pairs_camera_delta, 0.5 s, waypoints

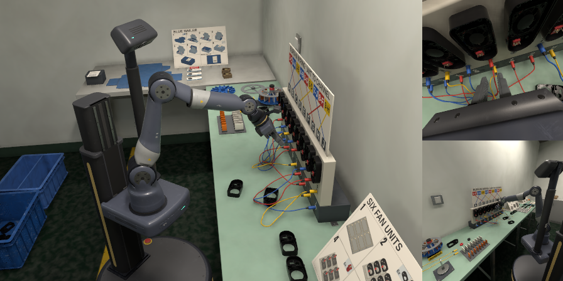R 287 2 1571, 66 64 39, 4 49 -87, 23. Base. Camera 956, -6 -87 -49

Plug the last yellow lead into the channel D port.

position x=-11 y=-106 z=-60 rotation rx=+0.0 ry=-0.1 rz=+0.1
